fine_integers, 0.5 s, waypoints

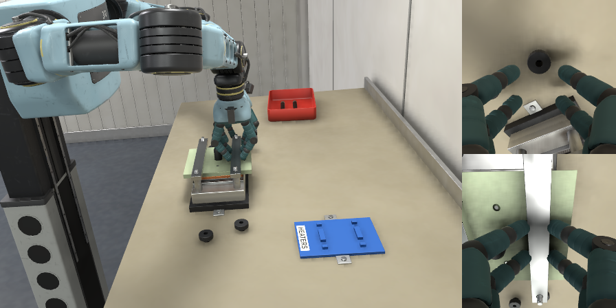R 393 -41 84, 0 0 -100, 100 1 0, 16, tips 18 -16 130, 19 16 130, -19 16 130, -19 -16 130. L 390 133 46, -1 0 -100, 86 -51 -1, 37, tips 19 27 131, 19 -27 131, -19 -26 131, -19 27 131. Base. Camera 459 -1001 530, -7 90 -42, 99 4 -9
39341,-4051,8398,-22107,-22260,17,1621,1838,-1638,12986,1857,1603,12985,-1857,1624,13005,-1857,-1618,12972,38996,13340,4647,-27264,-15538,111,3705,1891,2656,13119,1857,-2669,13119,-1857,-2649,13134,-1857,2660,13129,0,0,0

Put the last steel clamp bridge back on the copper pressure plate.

39351,-4103,8359,-22106,-22259,16,3590,1838,-2653,13111,1857,2589,13028,-1857,2787,13121,-1857,-2611,13018,39006,13337,4641,-27264,-15537,113,3744,1891,2675,13122,1857,-2702,13106,-1857,-2706,13118,-1857,2686,13130,-5,-18,1
